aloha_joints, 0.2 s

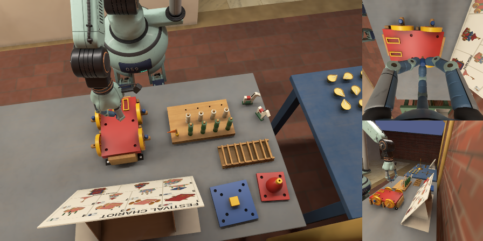R joints 8 9 110 2 52 18, 410 -60 219, 0 1 -100, 89 -46 0, 10, tips 0 -14 146, 12 8 146, -8 5 144. Torso joints 261. Base. Camera 854 90 968, -45 7 -89, 16 99 -1
[0.148, 0.150, 1.927, 0.036, 0.914, 0.313, 0.07, 0.000, -0.014, 0.146, 0.012, 0.008, 0.146, -0.008, 0.005, 0.144, 0.261, 0.000, 0.000, 0.000]

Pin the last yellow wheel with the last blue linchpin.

[0.269, 0.195, 1.820, 0.041, 0.979, 0.210, 0.00, 0.000, -0.007, 0.142, 0.004, -0.002, 0.140, -0.005, 0.003, 0.142, 0.261, 0.000, 0.000, 0.000]
